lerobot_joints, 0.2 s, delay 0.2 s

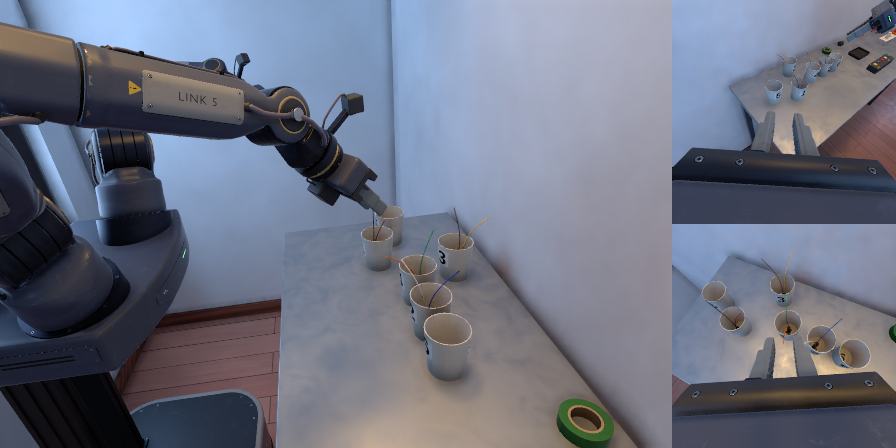R joints 35 33 53 103 -59 30 -166, 572 -147 240, 57 33 -75, 50 -86 0, 22. L joints 117 46 108 119 -13 38 120, 405 307 296, 66 -59 -47, -67 -75 1, 22. Torso joints 535. Camera 484 -724 511, 4 89 -46, 99 -10 -9
{"right_j1.pos": 35.4, "right_j2.pos": 33.1, "right_j3.pos": 52.9, "right_j4.pos": 103.4, "right_j5.pos": -58.7, "right_j6.pos": 29.7, "right_j7.pos": -166.2, "right_grip.pos": 20, "left_j1.pos": 116.8, "left_j2.pos": 45.7, "left_j3.pos": 108.3, "left_j4.pos": 119.4, "left_j5.pos": -12.9, "left_j6.pos": 38.5, "left_j7.pos": 119.7, "left_grip.pos": 20, "t1.pos": 534.8}

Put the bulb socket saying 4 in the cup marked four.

{"done": true}
